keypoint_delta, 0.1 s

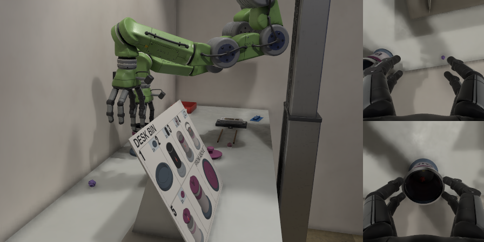R -146 349 1255, 0 100 0, -22 0 -97, 80, tips 19 -48 147, 18 47 147, -18 47 147, -18 -49 147. L -171 254 1023, -3 100 1, -42 0 -91, 96, tips 19 56 147, 18 -56 147, -18 -55 147, -18 56 147. Base. Camera 465, 0 26 97, 100 -2 0

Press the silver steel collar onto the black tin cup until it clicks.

R500507500496500485503500513t500519498i500471496m500471496r500530496 L500500500498500496502500504t500500500i500500500m500500500r500500500 B500500500
